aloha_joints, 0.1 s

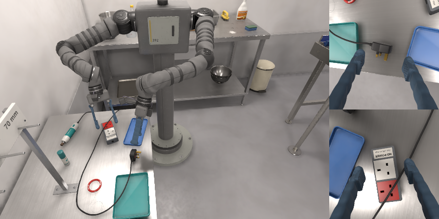R joints 60 63 -67 109 -135 81 -1, 569 -309 96, 37 16 -92, 39 -92 0, 76. L joints 77 -3 -81 58 -140 78 -58, 679 -148 108, 37 -26 -89, -91 8 -40, 73. Camera 1264 -26 783, -75 1 -66, 3 100 -2
[1.338, -0.056, -1.422, 1.009, -2.444, 1.369, -1.004, 0.59, 1.044, 1.095, -1.165, 1.895, -2.360, 1.407, -0.026, 0.61]

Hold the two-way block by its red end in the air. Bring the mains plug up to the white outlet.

[1.320, -0.109, -1.421, 0.911, -2.434, 1.325, -1.037, 0.53, 1.054, 1.087, -1.200, 1.881, -2.362, 1.375, -0.008, 0.61]
